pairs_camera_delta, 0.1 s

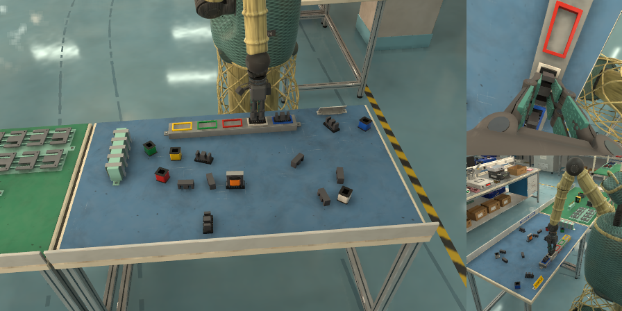R 94 -165 1528, 4 72 69, -6 -69 72, 21. Base. Camera 1027, -4 -71 -70

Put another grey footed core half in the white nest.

position x=+0 y=+2 z=+3 grip=-21 | base forward=+0 left=+0 turn_left=+0.0
